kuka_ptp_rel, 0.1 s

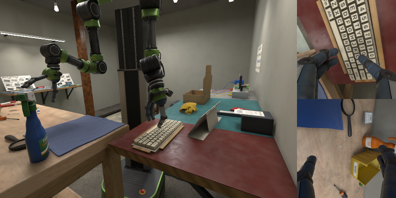R joints 6 -10 121 0 -112 0, 474 -262 195, 64 -7 -77, 76 -8 64, 126, tips 0 -75 146, 12 74 147, -12 74 147. L joints 16 -7 102 -17 -73 -142, 412 330 75, -14 -18 -97, 59 78 -23, 42, tips 0 34 147, 12 -25 147, -12 -25 147. Torso joints 816. Base. Camera 978 506 296, -92 -33 -21, -33 94 -4

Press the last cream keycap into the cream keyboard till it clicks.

L: PTP_REL {A1 -0.05, A2 0.30, A3 2.90, A4 0.12, A5 -3.10, A6 -0.85}
L: GRIP(37.0)
